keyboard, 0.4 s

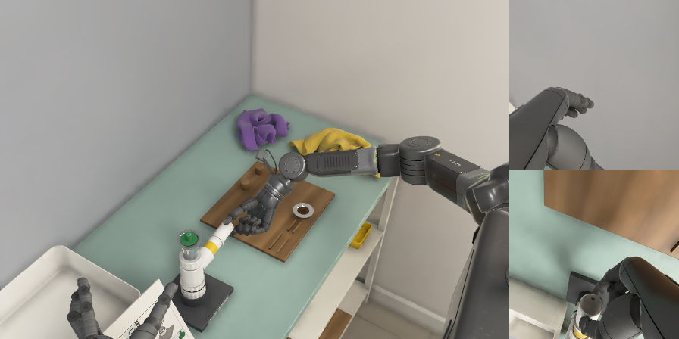R -48 1030 945, -80 3 -60, 2 100 3, 14, tips 15 27 124, 15 68 125, 7 45 63, -10 43 56, -22 41 51. L -161 621 453, 2 -17 98, 100 1 -2, 96, tips 15 12 123, 21 -106 124, 4 -106 125, -13 -107 122, -28 -104 102. Base. Camera 1142, 1 66 75, 100 -2 0

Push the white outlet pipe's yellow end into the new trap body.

R> a7 f1 s15 e1 x14
